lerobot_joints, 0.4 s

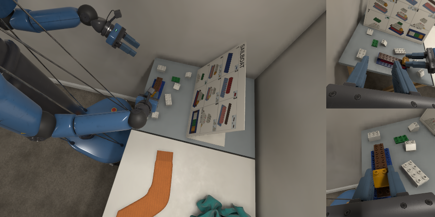R joints -3 -15 102 55 -67 102, 409 -31 827, 33 77 -54, 92 -39 0, 31. L joints 0 -45 141 25 -44 157, 340 147 950, 77 -30 -56, -29 -95 12, 50. Torso joints 695. Base. Camera 387 -413 1512, 9 40 -91, 99 -11 5
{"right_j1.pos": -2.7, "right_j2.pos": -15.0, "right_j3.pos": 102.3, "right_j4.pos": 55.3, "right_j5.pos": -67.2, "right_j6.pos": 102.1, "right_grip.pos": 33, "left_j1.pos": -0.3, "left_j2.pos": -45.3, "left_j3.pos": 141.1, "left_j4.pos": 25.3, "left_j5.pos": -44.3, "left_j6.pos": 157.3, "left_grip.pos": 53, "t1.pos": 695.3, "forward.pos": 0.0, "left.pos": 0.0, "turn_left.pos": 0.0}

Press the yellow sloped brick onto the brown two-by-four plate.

{"right_j1.pos": -2.7, "right_j2.pos": -15.0, "right_j3.pos": 101.6, "right_j4.pos": 55.5, "right_j5.pos": -66.9, "right_j6.pos": 101.6, "right_grip.pos": 0, "left_j1.pos": -0.3, "left_j2.pos": -45.3, "left_j3.pos": 141.1, "left_j4.pos": 25.3, "left_j5.pos": -44.3, "left_j6.pos": 157.4, "left_grip.pos": 53, "t1.pos": 695.2, "forward.pos": 0.0, "left.pos": -0.1, "turn_left.pos": 0.0}
